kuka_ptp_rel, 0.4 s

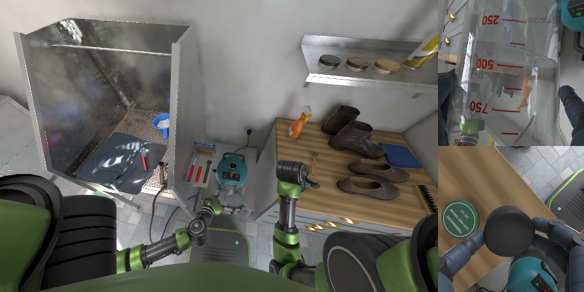R joints -1 -12 138 -40 -95 -157, 366 -325 986, -11 -27 -96, -74 66 -10, 52, tips 0 -37 145, 12 32 146, -12 30 146. L joints -63 -36 121 -67 -49 -20, 317 -46 914, 50 -79 -36, 81 57 -12, 117, tips 0 68 147, 12 -64 147, -12 -68 148. Torso joints 655. Base. Head 5 55. Camera 103 6 1650, 57 5 -82, 9 -100 0

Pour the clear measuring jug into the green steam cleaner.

R: GRIP(36.6)
L: PTP_REL {A1 1.85, A2 7.31, A3 -7.04, A4 0.32, A5 -4.65, A6 4.82}
L: GRIP(102.8)
L: SET_thumb({thumb_x 0.0, thumb_y 1.2, thumb_z 0.5})
